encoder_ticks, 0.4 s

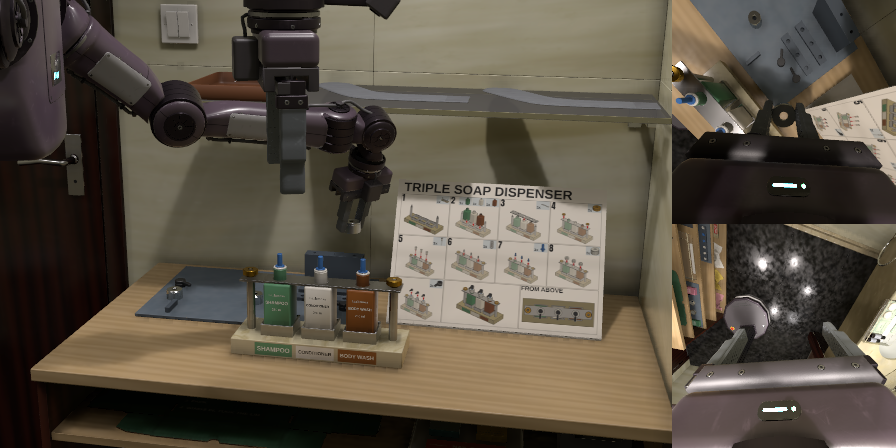R joints 0 134 -6 105 -71 42 109, 390 -470 536, 0 0 -100, 0 -100 0, 110. L joints 44 18 -8 42 0 -93 -70, 610 431 216, -15 30 -94, 88 47 1, 32. Torso joints 928. Base. Camera 304 -1304 721, 15 95 -28, 99 -16 1
2051,3578,1984,3237,1236,2521,3290,110,2549,2251,1954,2530,2053,993,1250,32,928,0,0,2048

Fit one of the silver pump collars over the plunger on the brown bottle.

2052,3579,1984,3236,1235,2522,3289,110,2545,2241,1945,2543,2058,981,1260,28,928,0,0,2048
